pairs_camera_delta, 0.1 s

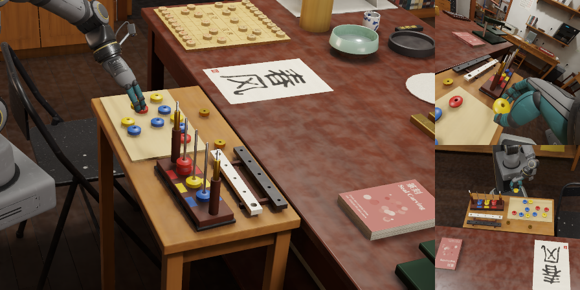R -186 -98 1669, 24 74 63, 39 52 -76, 30, tips 12 18 105, 20 60 106, 6 60 106. Base. Camera 944, 6 -85 -53

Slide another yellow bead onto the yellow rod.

position x=+25 y=+13 z=-58 rotation rx=-0.4 ry=+0.1 rz=+0.0 grip=-2 thumb thumb_x=+0 thumb_y=+1 thumb_z=+0 index index_x=-1 index_y=-2 index_z=+0 middle middle_x=+0 middle_y=-1 middle_z=+0 | base forward=+0 left=+0 turn_left=+0.0
